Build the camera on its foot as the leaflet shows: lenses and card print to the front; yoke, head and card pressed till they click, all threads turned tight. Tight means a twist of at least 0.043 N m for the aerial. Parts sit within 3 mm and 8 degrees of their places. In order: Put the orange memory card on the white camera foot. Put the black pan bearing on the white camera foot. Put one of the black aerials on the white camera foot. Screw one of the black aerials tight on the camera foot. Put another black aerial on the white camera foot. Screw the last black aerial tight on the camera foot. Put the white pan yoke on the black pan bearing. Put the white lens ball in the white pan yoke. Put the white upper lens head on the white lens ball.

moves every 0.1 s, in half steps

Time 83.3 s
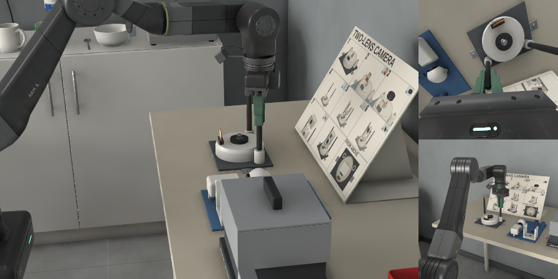C523 R525648620500600500532500595011e436569603

R498498499500620500500
R498498499500620500500
R498498499500620500500
R498498499502620501500
R498498499502620501500
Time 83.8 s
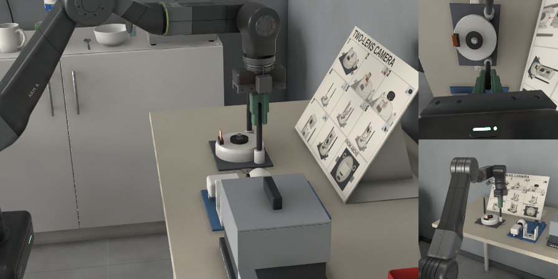C523 R525648620500600500597500523011e436569603

R498498499500620500500
R498498499500620500500
R498498499502622501500
R498498499502622501500
R498498499500620500500
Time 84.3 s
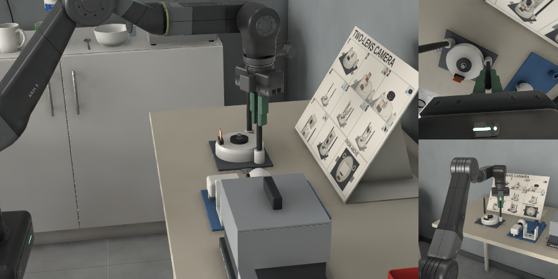C523 R525648620500600500563500422011e436570603

R498498499500620500500
R498498499502620501500
R498498499502620501500
R498498499500620500500
R498498499500620500500
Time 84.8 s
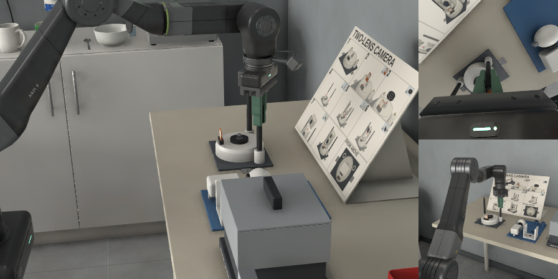C523 R525648620500600500457500410011e436570603

R498498499502620501500
R498498499502622501500
R498498499500622500500
R498498499500620500500
R498498499500620500500
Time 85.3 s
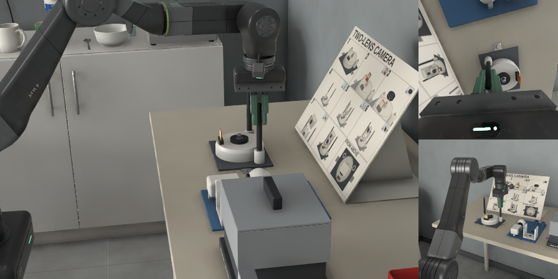C523 R525648620500600500400500500011e436570603

R498498499500620500500
R498498499500620500500
R498498499500612500500
R498498499500570500500
R498498499500526500500
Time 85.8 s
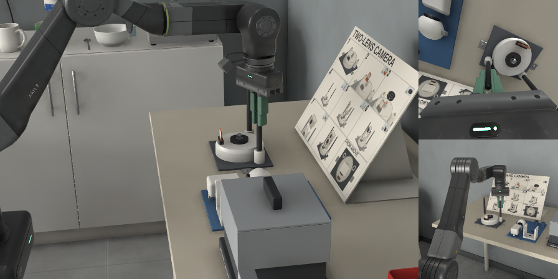C523 R525648620500600500444500583011e436570603

hold
hold
R498498499500500500509
hold
hold
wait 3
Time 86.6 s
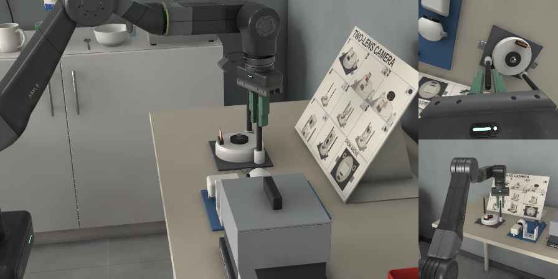C523 R525648620500600500445500584020e436570603

R498500499500490500500
R498500499501450498500
R496498498501408498500
R496496498500388500500
R499498497500384500500
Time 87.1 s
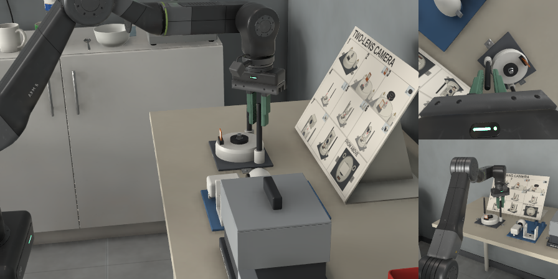C523 R525648620500600500409500541020e435569603

R501500498500384500500
R498498499500384500500
R498498499500384500500
R498498499500382500500
R498498499500382500500
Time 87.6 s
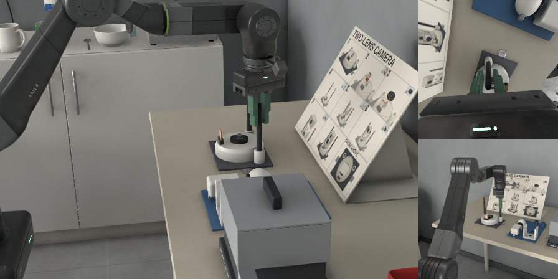C523 R525648620500600500415500447020e436570603

R498498499500384500500
R498498499500384500500
R496498498500392500488
R496498498500432500500
R499498497500474500500
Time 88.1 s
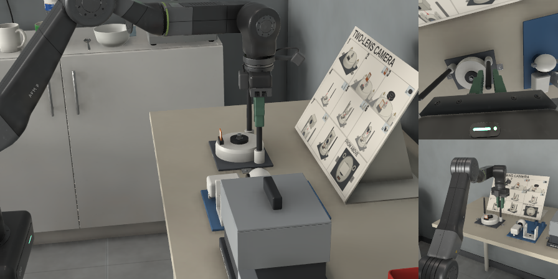C523 R525648620500600500504500400014e436570603

hold
hold
hold
R498502499501550498500
R498504499501598498500
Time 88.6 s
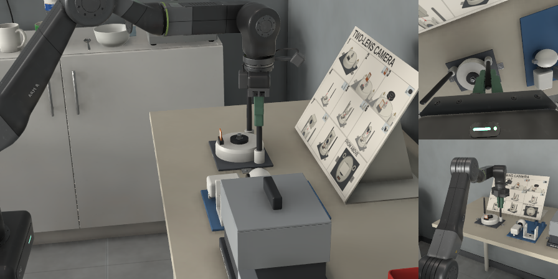C523 R525648620500600500482500402011e436570603

R500504500500616500500
R500504500500618500500
R498504499500618500500
R498504499500618500500
R499504497500620500500
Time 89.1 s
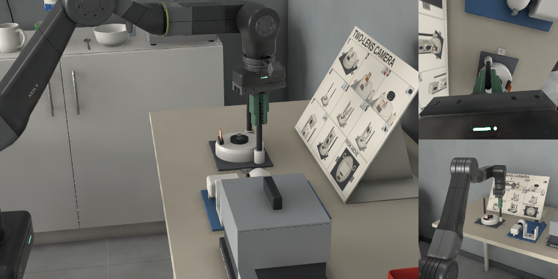C523 R525648620500600500409500459011e436570603

R499504497500620500500
R498504499500618500500
R498504499500618500500
R498504499500620500500
R498502499500612500500
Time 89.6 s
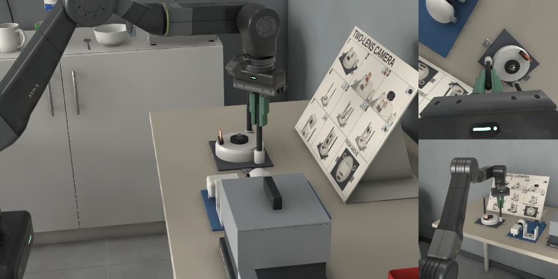C523 R525648620500600500422500562011e436570603

R498502499500572500500
hold
hold
hold
R496502498500502500515
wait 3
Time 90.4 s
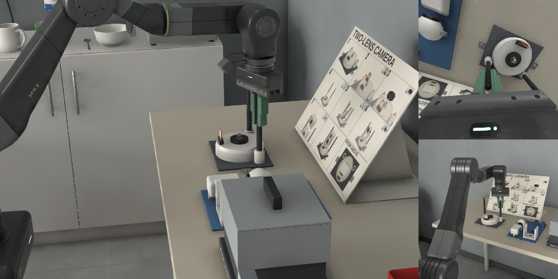C523 R525648620500600500444500583011e436570603

hold
hold
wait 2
R498492499
R498482499
R498468499
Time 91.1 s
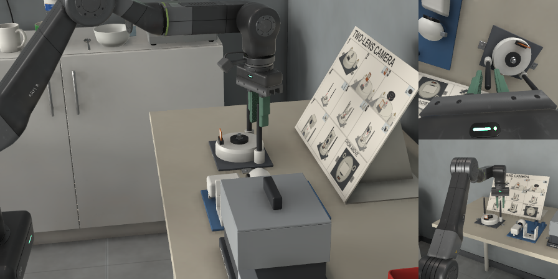C523 R525647620500600500445500583026e436569603

R499454497501496498500
R501434498501484494500
R500420496500470491504
R496418485499452487500
R491424470496434483515
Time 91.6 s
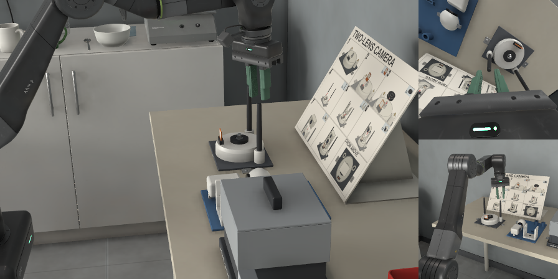C523 R525632619505600500432503573026e430564601

R484442447493422477500
R477462427490416474514
R468480408485414474500
R465492395481416474513
R462496392478416475500
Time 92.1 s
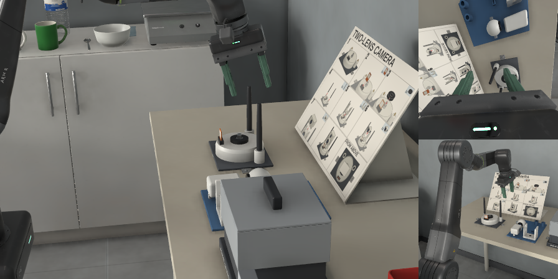C523 R520621601526597503404526507065e411550589

R462498392474416474512
R464504397471418472500
R466516404466420472507
R470536415462422472500
R476556426458424471500
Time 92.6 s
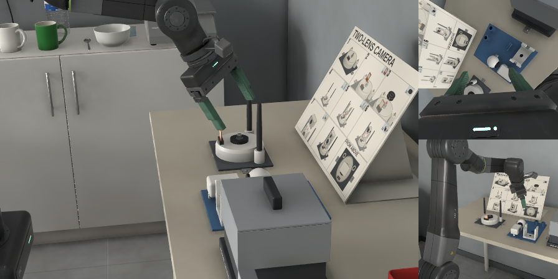C523 R510625572549587507443537427087e395543578

R481572439456430470500
R483580449456434472500
R484578456458442475500
R486570461462450477500
R489552471470462483500
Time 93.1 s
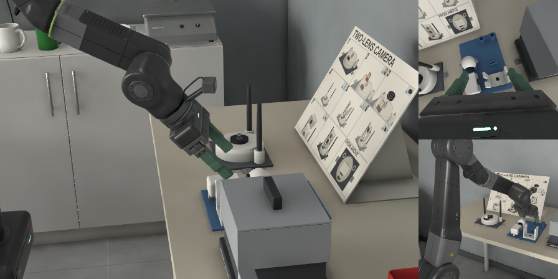C523 R506645558565575509502510401087e397544574

R493532482481476489500
R495516491489488495500
hold
R498498499498498499500
hold
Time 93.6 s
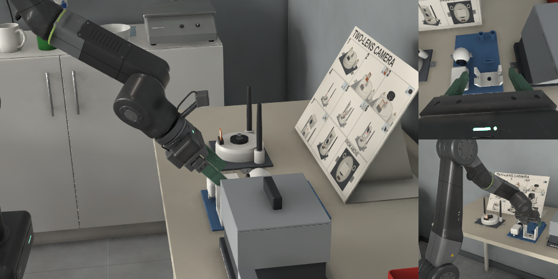C523 R505650555568573509514500401087e399545572

hold
R499498502
hold
R499502502
R504510502
R507522503
R514540504
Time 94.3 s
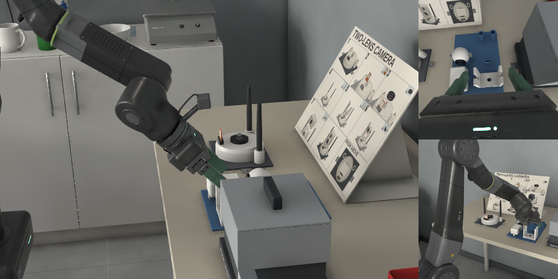C523 R506651555568573509514500401087e401545572

R515552505
R511552505
R505544504
R502528501
R500512500
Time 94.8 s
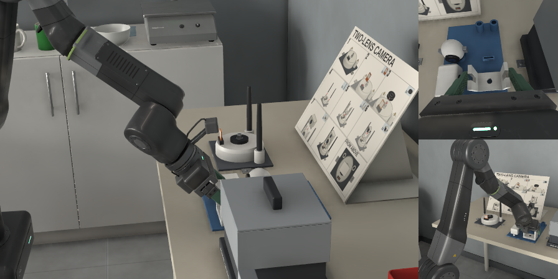C523 R509664556568573509514500401087e412550571

R497504501
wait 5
R497498501
hold
hold
R499498502500500500460
R499498502500500500460
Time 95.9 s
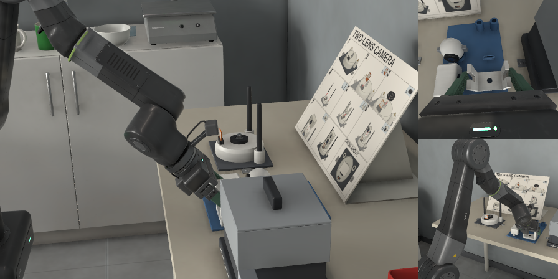C523 R509665557568573509514500401087e412550571

R497498501500500500460
hold
hold
R500498500500500500490
R500500500500500500490
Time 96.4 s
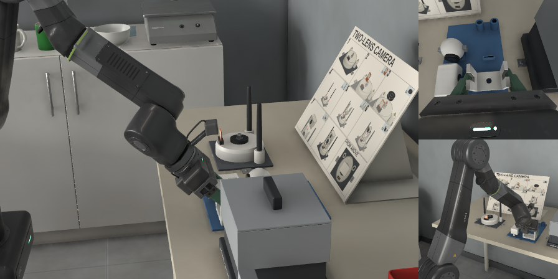C523 R509665557568573509514500401070e412550571

R498500499500500500490
R497500501
hold
hold
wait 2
R497492501
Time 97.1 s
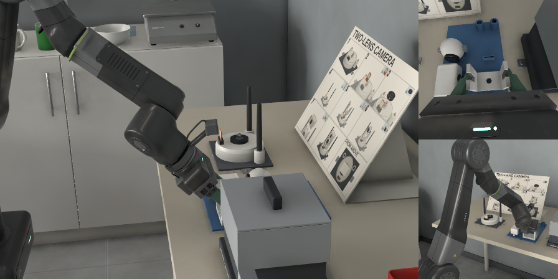C523 R509665557568573509514500401070e412550571

R497482501
R500464504
R501448512
R502430525
R502422540
